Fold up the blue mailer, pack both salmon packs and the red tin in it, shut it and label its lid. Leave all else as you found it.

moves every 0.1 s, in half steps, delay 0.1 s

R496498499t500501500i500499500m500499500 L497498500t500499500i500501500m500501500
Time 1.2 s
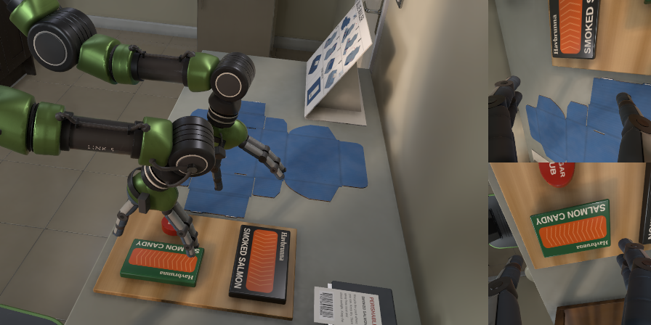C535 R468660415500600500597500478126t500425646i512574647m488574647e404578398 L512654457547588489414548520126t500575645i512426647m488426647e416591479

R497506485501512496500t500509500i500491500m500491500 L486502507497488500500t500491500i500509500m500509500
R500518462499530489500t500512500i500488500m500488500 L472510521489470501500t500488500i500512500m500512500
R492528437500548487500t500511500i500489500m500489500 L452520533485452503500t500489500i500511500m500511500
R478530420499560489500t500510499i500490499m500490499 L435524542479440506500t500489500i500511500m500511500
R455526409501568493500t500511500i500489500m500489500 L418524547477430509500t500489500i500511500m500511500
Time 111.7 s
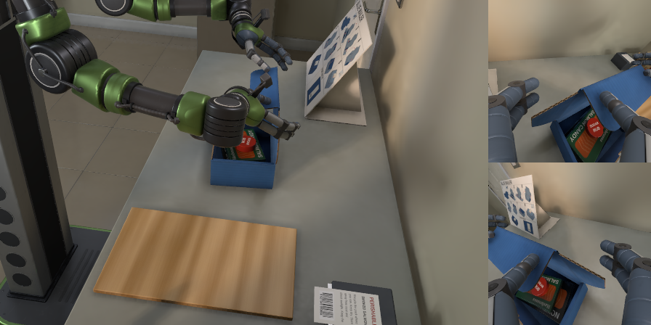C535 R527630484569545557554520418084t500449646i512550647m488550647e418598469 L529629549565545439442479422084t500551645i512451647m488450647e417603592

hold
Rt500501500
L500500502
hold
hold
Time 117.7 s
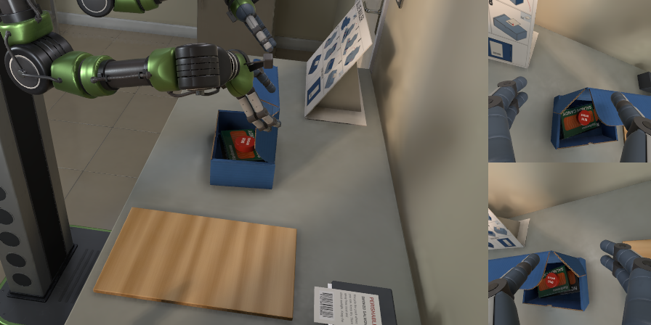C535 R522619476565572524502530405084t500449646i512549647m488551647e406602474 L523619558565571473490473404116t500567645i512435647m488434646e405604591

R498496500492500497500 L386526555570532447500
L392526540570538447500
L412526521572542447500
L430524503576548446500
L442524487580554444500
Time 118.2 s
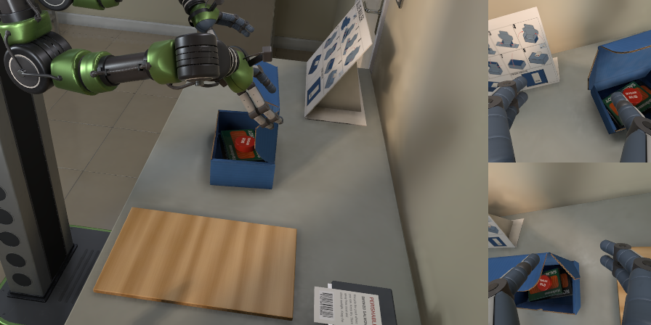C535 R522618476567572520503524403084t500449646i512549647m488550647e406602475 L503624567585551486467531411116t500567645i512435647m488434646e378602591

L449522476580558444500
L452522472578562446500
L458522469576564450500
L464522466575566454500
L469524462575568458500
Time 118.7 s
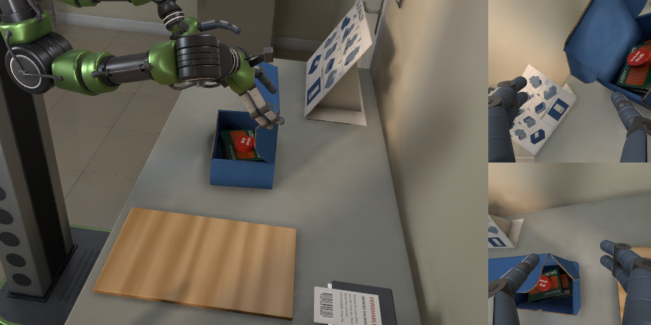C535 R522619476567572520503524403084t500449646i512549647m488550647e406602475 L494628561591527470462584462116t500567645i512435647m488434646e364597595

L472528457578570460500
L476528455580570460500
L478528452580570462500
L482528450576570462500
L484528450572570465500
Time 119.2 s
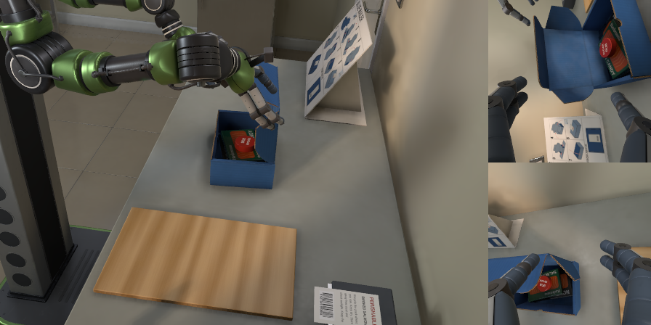C535 R523619476567572520503524403084t500449646i512549647m488550647e406602475 L488634551576528441487595529116t500567645i512435647m488434646e364597599

L491526447572570467500
L499524444575570468500
L508522438577570470500
L518522435581570474500
L526522434584570475500
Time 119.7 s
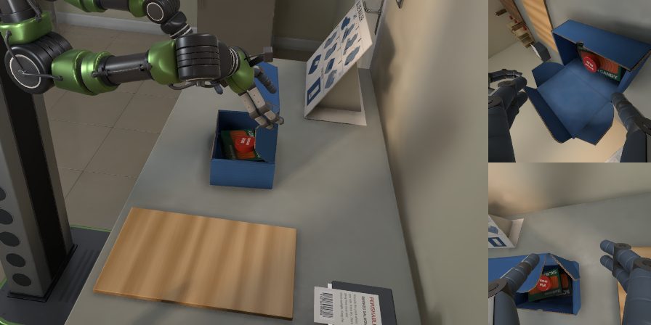C535 R522619476567572520503524403084t500449646i512549647m488550647e406602475 L487640539550549429533565569116t500567645i512435647m488434646e373600603

L530522436586570477500
L534522437586568477500
L537522439584564477500
L543524442584562477500
L549524443584562479500
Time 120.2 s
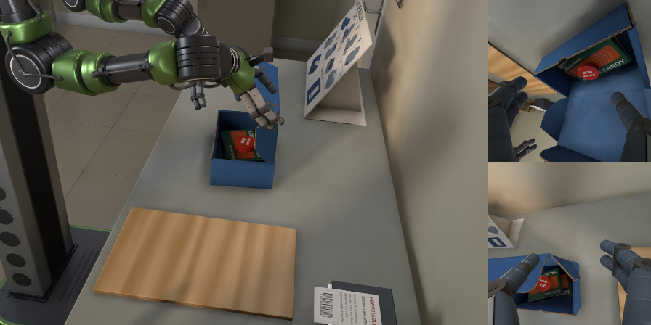C535 R522619476567572520503524403084t500449646i512549647m488550647e406602475 L494646527530582451575512565116t500567645i512435647m488434646e393604596

L556526447588562481500
L562528448590560481500
L557524457581552484500
L537514471551534490500
hold
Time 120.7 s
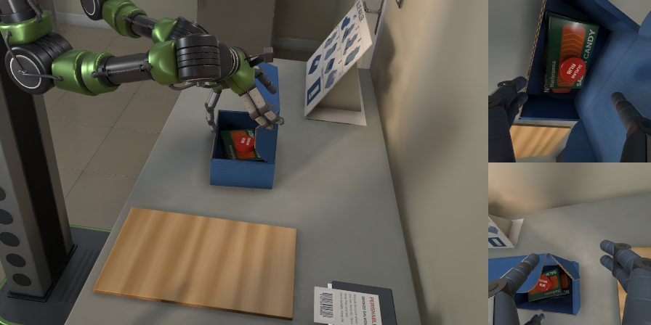C535 R522619476567572520503524403084t500449646i512549647m488550647e406602475 L506653517530595494593472522116t500567645i512435647m488434646e412603580

hold
hold
L497498504500500498500
L498500502
hold
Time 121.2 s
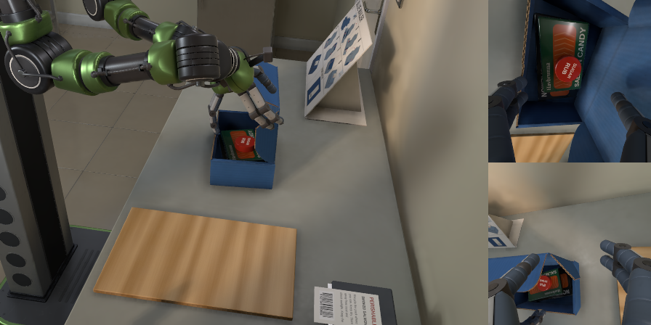C535 R522619476567572520503524403084t500449646i512549647m488550647e405602475 L507653516531595499594469517116t500567645i512435647m488434646e414602577

hold
hold
hold
L497498504
R497498504 L495498505
hold
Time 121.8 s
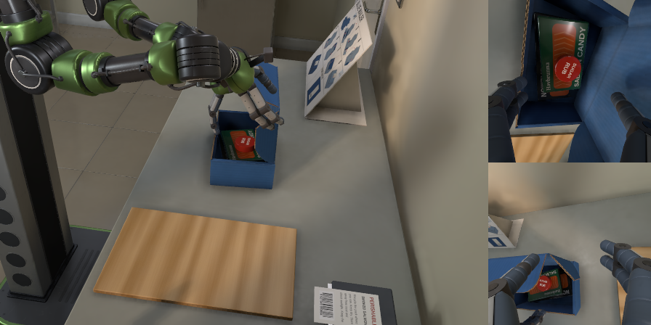C535 R522619476567572520503524403084t500449646i512549647m488550647e406602475 L507653516532595499594469517116t500567645i512435647m488434646e414602577

hold
hold
L510516503499500510500
L523534503500500518500
L527548503502500528500
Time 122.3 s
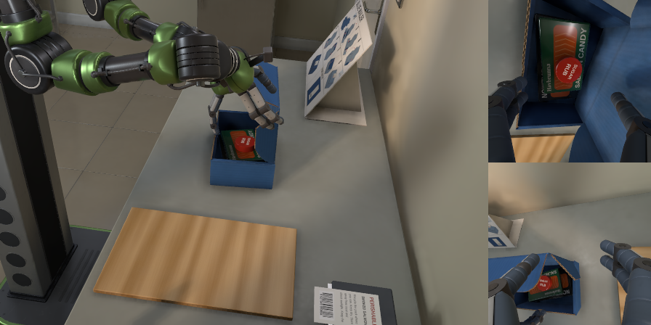C535 R522619476567572520503524403084t500449646i512549647m488550647e405602475 L508655516529596499594472517116t500567645i512434647m488434646e414602577

L520556501502500532500
L512558500500500532500
L506560501500500530500
L504562501499500524500
L502564502501500520500
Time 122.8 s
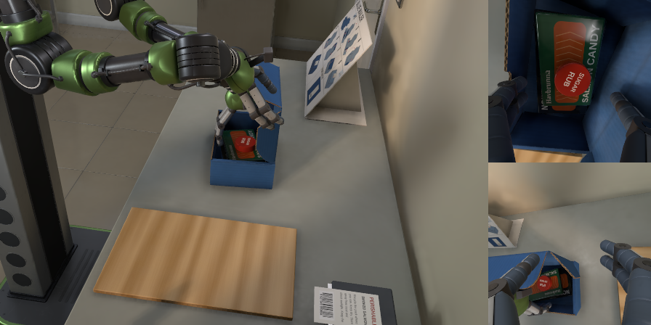C535 R522619476567572520503524403084t500449646i512549647m488550647e405602475 L511667516508600500598493517115t500566646i512435647m488434646e424599570

L500558502
L500548500
L498538502t500502499
L498528502t500503499i500498499
hold
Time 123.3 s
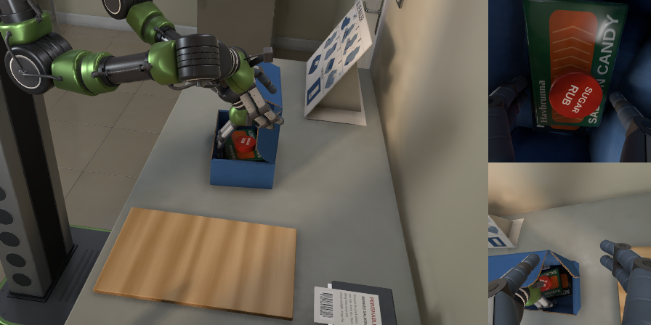C535 R522619476567572520503524403084t500449646i512549647m488550647e405602475 L511678516500600500599500517114t500565646i512435647m488434646e430596566

L498508502
Lt500504499
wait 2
Lt500496500i500499500m500506500
hold
Lt500496500m500502500
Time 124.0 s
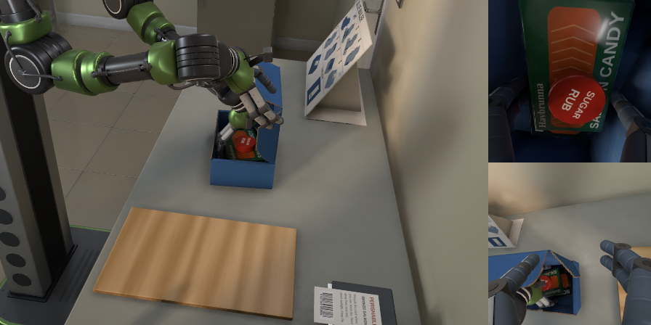C535 R522619476567572520503524403084t500449646i512549647m488550647e405602475 L511679516500600500599500517112t500564646i512435647m488436646e430596566

Lt500496500m500500501
Lt500496500
Lt500496500
Lt500497501i500504501m500506501
Lt500492502i500508502m500511502
Lt500487502i500512502m500514502
Lt500486501
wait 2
L498496502
L498494502500502500500
L498492500500506500500
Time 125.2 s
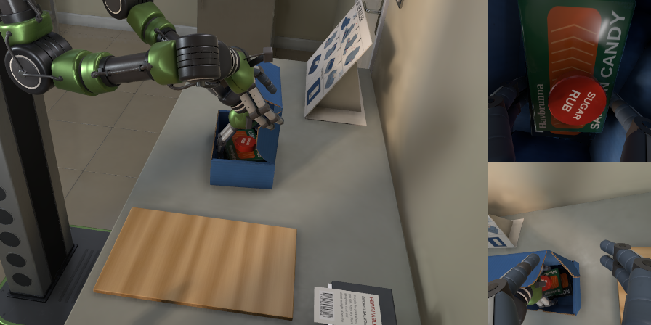C535 R522619476567572520503524403084t500449646i512549647m488550647e405602475 L511679516500600500599500516105t500559646i512437647m488437647e430596566

L498492498500512500500
L498492496500518498500
L498494496500522498500
L498496496500522500500
L498496496500520500500
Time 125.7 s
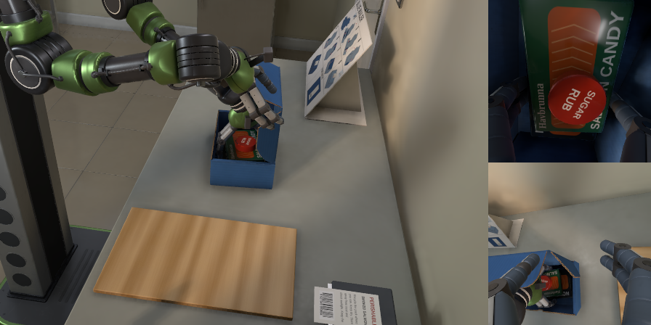C535 R522619476567572520503524403084t500449646i512549647m488550647e405602475 L511679516501600500600499508105t500559646i512437647m488437647e429596567

L498498496500516500500
L498500498
L498502500498506500500
hold
hold
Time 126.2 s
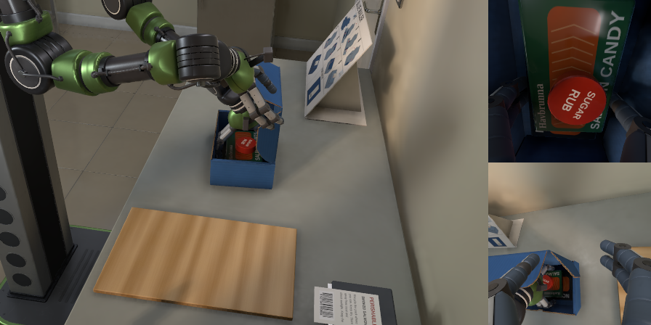C535 R522619476567572520503524403084t500449646i512549647m488550647e405602475 L511679515500600500600500497105t500559646i512437647m488437647e429597567

hold
Lt500490501i500507501m500509501
Lt500497501i500502501m500503501
L498498500t500501500i500499500m500499500
Lt500502500i500498500m500498500
Lt500503500i500497500m500497500
hold
Lt500502500m500497500
hold
Li500499500
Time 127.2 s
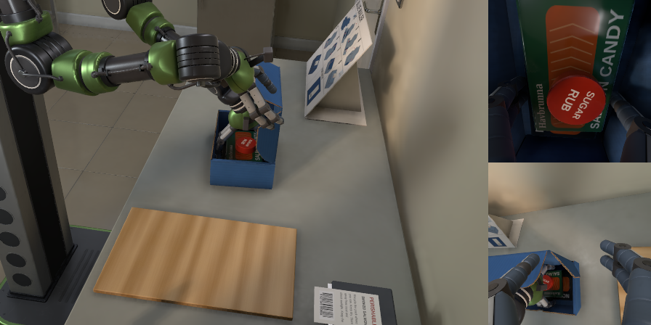C535 R522619476567572520503524403084t500449646i512549647m488550647e405602475 L511679515500600499600500496113t500563646i512433647m488433647e429597568

Lm500498500
L496496502i500499500
L498488502
L498476502m500498499
L498462502500500498500
L496450502501500496500m500498499
L496438502501500492500i500503500
L494428503500500484500
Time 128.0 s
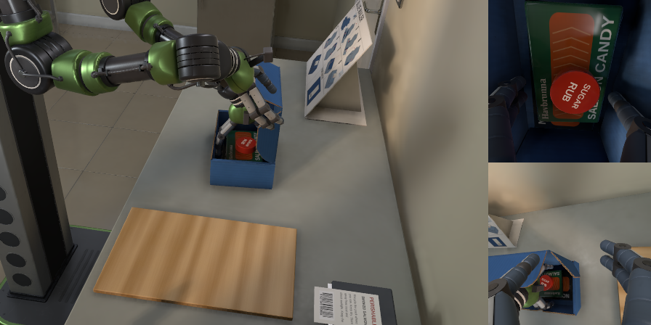C535 R522619476567572520503524403084t500449646i512549647m488550647e405602475 L511674515501600499600499497114t500563646i512433647m488433647e427598569

L492422501498500472500i500503500
L486420502497498462500
L476422505497490458500t500503500m500500499
L469428508495482462500i500499500m500502500
L475450507495484474500i500499499
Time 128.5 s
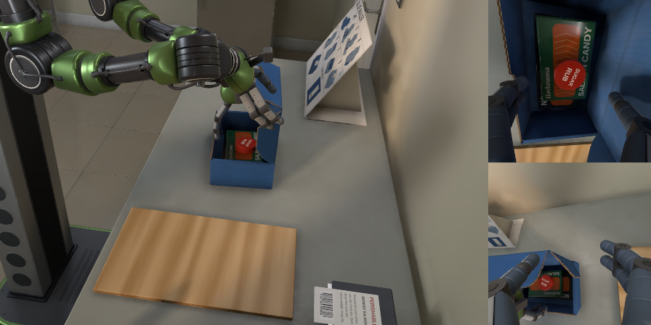C535 R522619476567572520503524403084t500449646i512549647m488550647e405602475 L510659515521598499598479498113t500564646i512436648m488432646e418601575

L484472504t500501500i500498499
Lm500501500
hold
hold
hold
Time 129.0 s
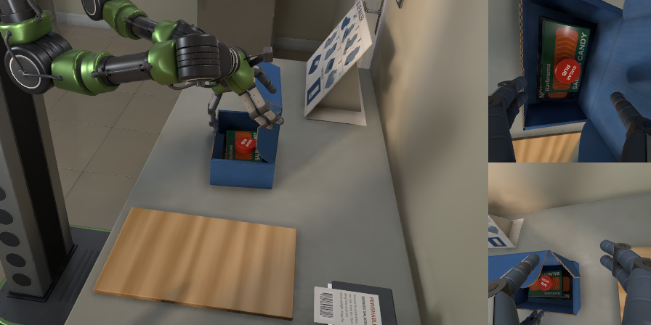C535 R522619476567572520503524403084t500449646i512549647m488550647e405602475 L507652516531595498595469506115t500567646i512435647m488434647e413603578

L472488522469480508500t500492500i500508500m500508500
L449478541435458514500t500488500i500512500m500512500
L435468557414442519500t500489500i500512500m500512500
L433466563408438520500t500496500i500501500m500501500
L441466564410438521500t500496500i500503500m500504500
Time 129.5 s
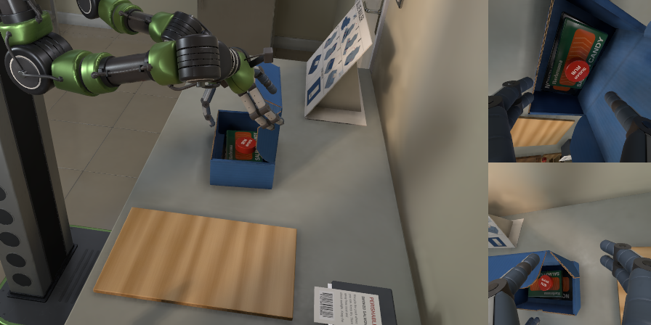C535 R522619476567572520503524403084t500449646i512549647m488550647e405602475 L501650520528593478593480530095t500557646i512445647m488444647e405604586

L449468563410438523500i500503500m500504500
L456470564410436523500t500496500
L460472566410434523500t500499500i500501500m500501500
L464474567408430526500t500493500i500505500m500505500
L468474568409428528500t500499500i500502500m500502500
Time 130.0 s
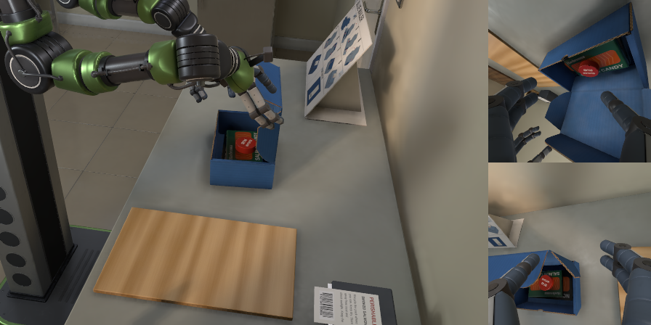C535 R522619476567572520503524403084t500449646i512549647m488550647e406602475 L490643532535569436569527567087t500552646i512448647m488448647e385603600

L476474567413428529500t500495500i500504500m500505500
L486472564417428531500t500502500i500499500m500499500
L495472559422430534500i500499500m500499500
L505470556424430536500i500499500
L513470553422430540500
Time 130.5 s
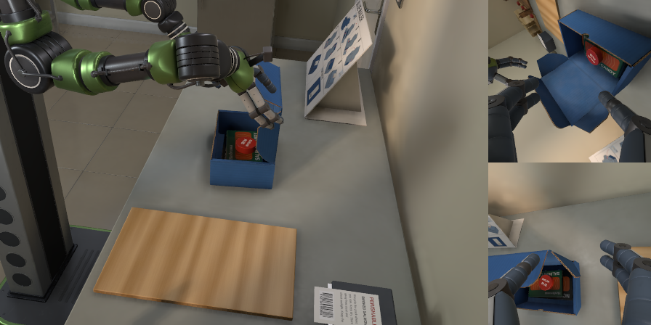C535 R522618476567572520503524403084t500449646i512549647m488550647e406602475 L487637545561535428522579557082t500550646i512450647m488451647e367598602

L517468552418428540500
L520466550416428541500
L522466546418426538500
L525466537420428540500
L528466531425430542500
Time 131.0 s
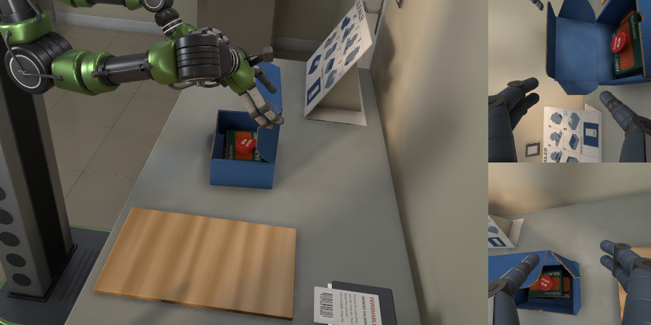C535 R522619476567572520503524403084t500449646i512549647m488550647e406602475 L491630557585520452479598502084t500551646i512450647m488450647e362596598

L535468526423432546500
L543466521422432550500
R500496502494498497500 L554468513420436554500
R500494504487498494500 L563468506418438557500
R503492506481496492500 L574468497418442557500
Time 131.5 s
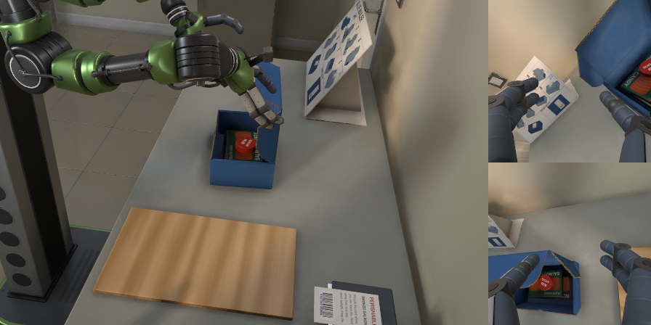C535 R522619476567572519503523403084t500449646i512549647m488550647e406602475 L500623562593533484464570438084t500551646i512450647m488450647e369599596

R503492506479496493500 L587468485420446556500
R503490506477498493500 L609470472421450560500
R501494508481498492500 L622474459425456560500
R499512522500494496500 L591496450433476547500
R494530535516490500500 L542520448447494529500
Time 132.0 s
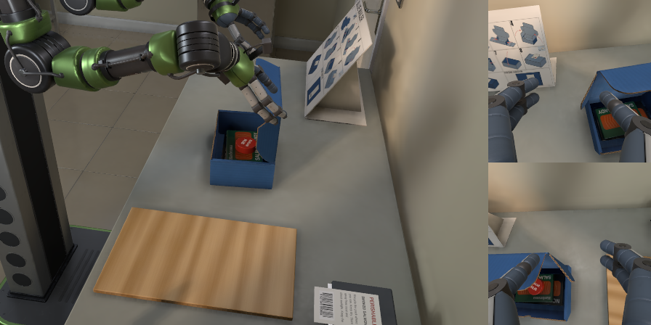C535 R523617477571570510506509401084t500449646i512549647m488550647e405602476 L520618559577563490480509402084t500551646i512450647m488450647e398604591

R490542535518488500500 L505540459467506510500
R487544528507488493500 L491542473487510496500
R490540515491478479500 L490538487507522479500
R497532508480468468500 L495532495518532467500
R508524503487456463500 L508526497511544462500
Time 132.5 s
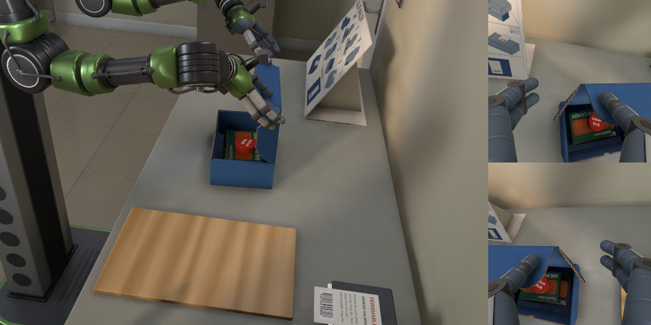C535 R522625483572566520515514402084t500449646i512549647m488550647e402603477 L525624551571566474478486403084t500551646i512450647m488450647e404604591

R519520504504448467500 L518520498494552467500
R525520503526448479500 L524518497473550481500
R524520501539456491500 L522518497461544495500
R514514500532472500500 L514512498466528502500
R506506501518486502500
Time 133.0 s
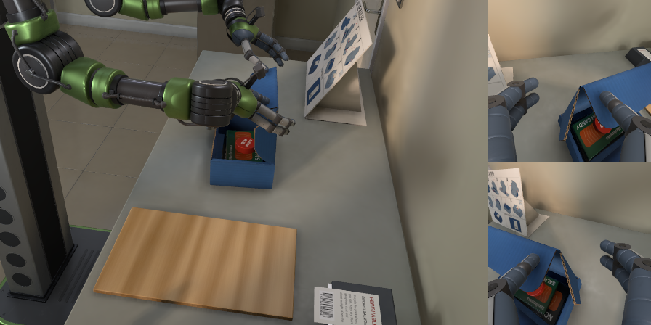C535 R526629484573549548548513413084t500449645i512549647m488550647e413600472 L528629549569549447446487417084t500551646i512450647m488450647e412604591

L498498500
hold
Lt500500499
hold
hold
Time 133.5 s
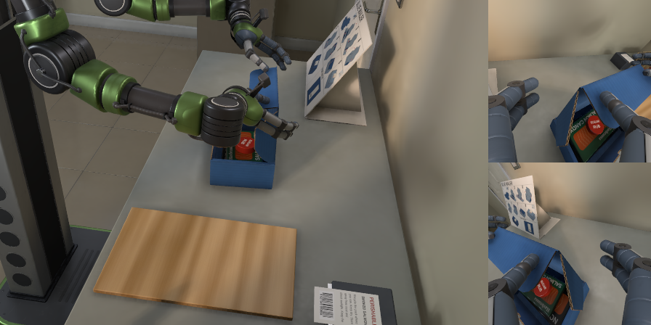C535 R526629484569545557553521418084t500449645i512549647m488550647e417599470 L528629549565545439441479422084t500551646i512450647m488450647e416603592

hold
Rt500501500 L502500500t500500501
L502500500
hold
hold
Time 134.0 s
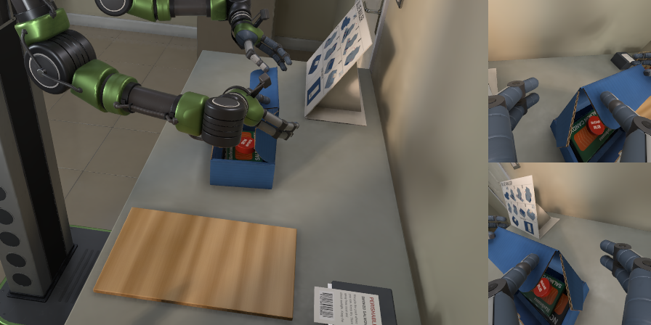C535 R527630484569545557553521418084t500448645i512549647m488550647e417598470 L529630549565545439441479422085t500552645i512450647m488450647e416603592

Lt500499500
R498500500
hold
R492502501503512510500t500508500i500493500m500493500 L492502499497490510500t500493500i500507500m500508500
R480506502512534531500t500513500i500489500m500488500 L480506499490466532500t500488500i500512500m500512500
R470508504518550546500i500489500m500488500 L471508498486448546500t500488500i500512500m500512500
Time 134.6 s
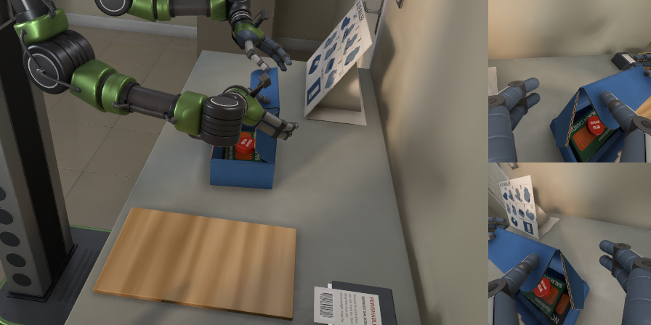C535 R526630484570546555550523417079t500451645i512547647m488547647e417599470 L529630549565547441444477420079t500550646i512453647m488453647e416603592

R468506504520554548500t500512500i500488500m500488500 L467506496484446548500t500488500i500512500m500512500
R472500505517548538500t500512500i500489500m500489500 L473502495485452540500t500488500i500511500m500510500
R481498508512540529500t500507499i500495499m500495499 L481498494490462530500t500490500i500505500m500505500
R489498509507532523500t500518496i500487497m500487497 L487498494493468523500t500495500i500505500m500504500
R491498511506528519500t500529491i500479494m500479494 L491498491496474519500t500495500
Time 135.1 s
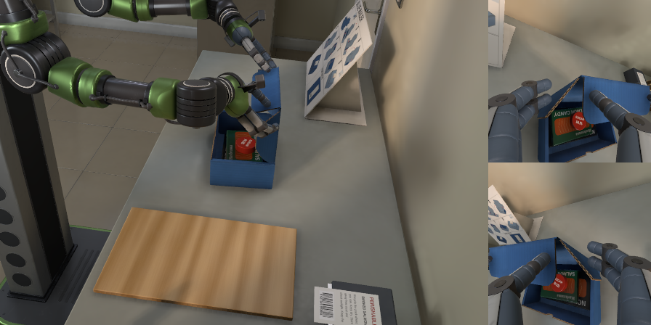C535 R521631485570561537511543410050t500465645i512532646m488532646e403603476 L523631548567562458484457411051t500535646i512467647m488468647e404604591

R491498511509524521500t500529490i500478494m500478494 L491498491495478521500t500496499i500504499m500503499
R489500511513520525500t500519495i500486497m500485497 L489496489489480526500t500492498i500507499m500507499
R489498509520516530500t500505501i500495501m500493500 L487496490482484531500t500499500i500501500m500501500
R489498509528510531500t500478508i500518505m500518505 L487500490474488534500i500499500
R491498511534508530500t500473508i500519505m500522505 L491502491468492532500
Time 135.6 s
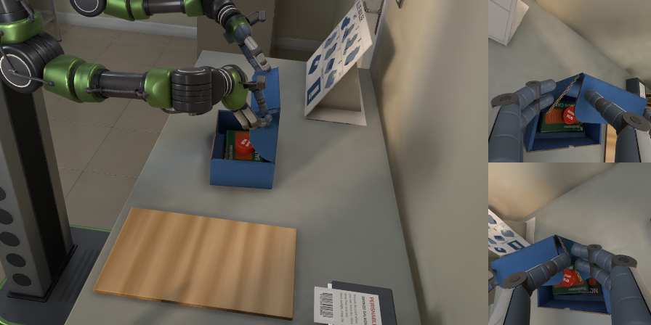C535 R519631487563570533489551414003t500493638i512511642m488514643e399603478 L521631546560570463505449414041t500530645i512473646m488470646e401604591

R493500511529504521500t500470507m500523504 L493504495473496524500i500498500
Rt500476504m500509501 Lm500502500
Rt500481502m500499499
Rt500485501m500495499
Rt500501500m500495499 Lm500503500
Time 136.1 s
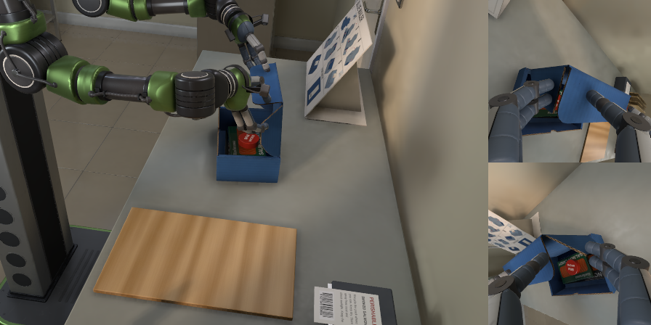C535 R519631489556571542480561423055t500460646i512529647m488534647e401603477 L520631545552572454515439422045t500532646i512470646m488469647e402604591

Rt500509499
Rt500511499 L498498498500500500500m500503500
Lt500498500
Lm500504500
Rt500502500
